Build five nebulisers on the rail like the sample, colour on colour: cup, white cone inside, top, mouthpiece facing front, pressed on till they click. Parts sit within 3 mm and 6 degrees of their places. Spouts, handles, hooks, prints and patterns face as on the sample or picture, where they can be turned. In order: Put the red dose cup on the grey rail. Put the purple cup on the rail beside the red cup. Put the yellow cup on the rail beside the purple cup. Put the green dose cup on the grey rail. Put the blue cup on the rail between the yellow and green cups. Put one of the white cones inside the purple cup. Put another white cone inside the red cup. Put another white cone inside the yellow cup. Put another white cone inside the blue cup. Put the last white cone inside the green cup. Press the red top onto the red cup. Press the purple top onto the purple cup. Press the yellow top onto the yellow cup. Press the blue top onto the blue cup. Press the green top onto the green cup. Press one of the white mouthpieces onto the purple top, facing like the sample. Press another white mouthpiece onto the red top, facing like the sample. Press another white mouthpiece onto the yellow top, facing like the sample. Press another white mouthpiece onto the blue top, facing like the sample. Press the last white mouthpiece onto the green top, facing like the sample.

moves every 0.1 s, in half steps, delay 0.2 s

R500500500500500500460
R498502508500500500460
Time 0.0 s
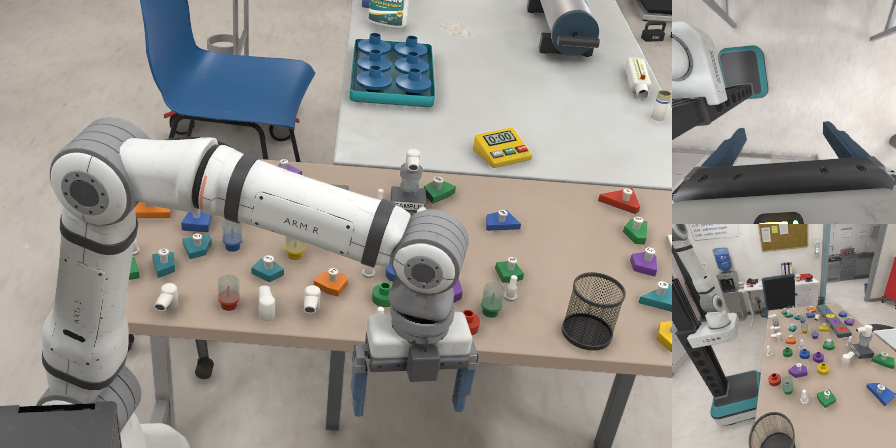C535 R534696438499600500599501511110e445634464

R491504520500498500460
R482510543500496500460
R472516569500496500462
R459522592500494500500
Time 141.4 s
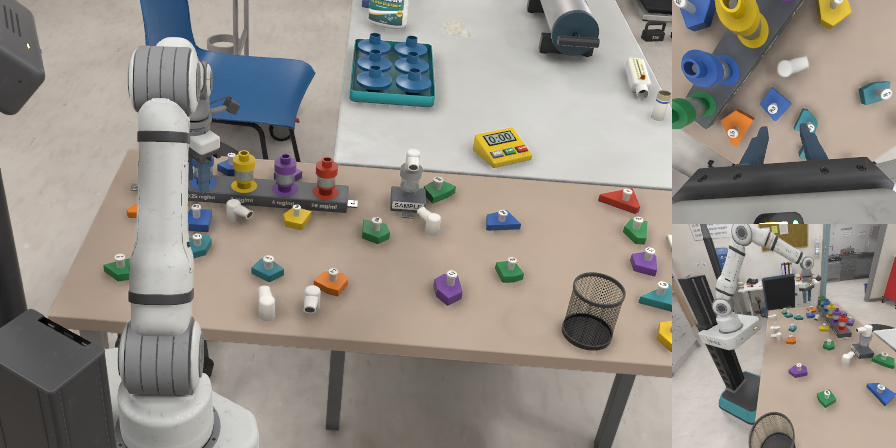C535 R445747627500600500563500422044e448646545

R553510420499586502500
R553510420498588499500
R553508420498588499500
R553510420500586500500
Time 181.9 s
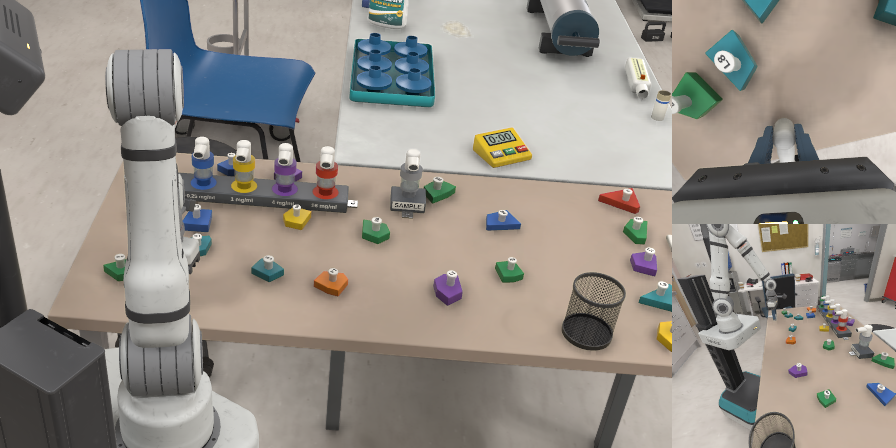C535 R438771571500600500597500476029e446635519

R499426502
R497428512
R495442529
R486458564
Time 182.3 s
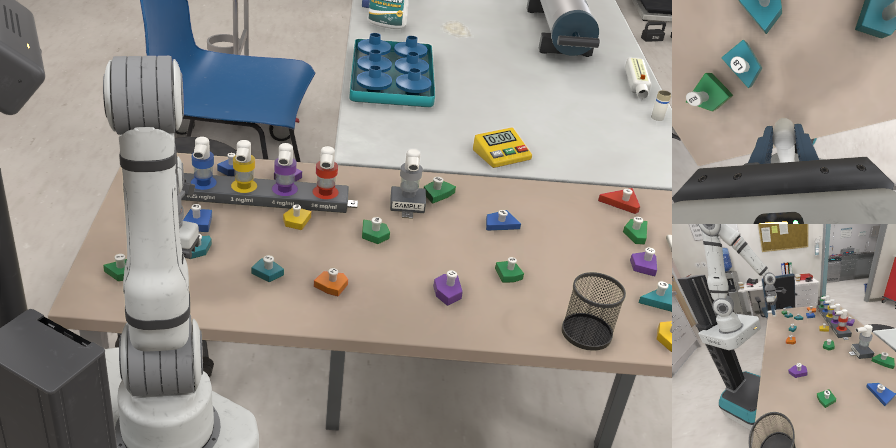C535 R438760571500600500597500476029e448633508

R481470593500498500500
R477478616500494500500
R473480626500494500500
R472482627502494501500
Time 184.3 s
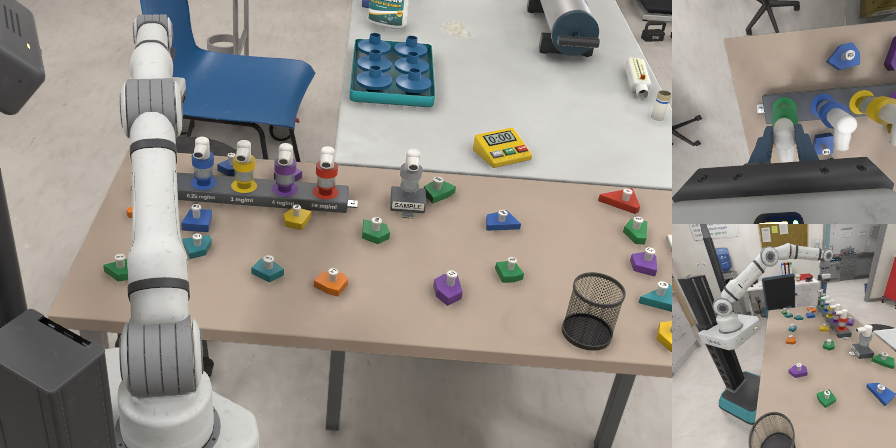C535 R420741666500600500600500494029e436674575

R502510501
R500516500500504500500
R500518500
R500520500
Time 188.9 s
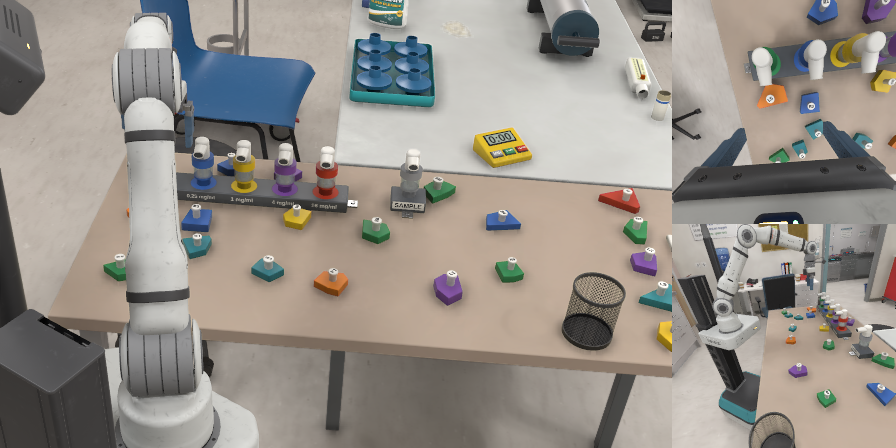C535 R425729639500600500600500492110e441649549

done
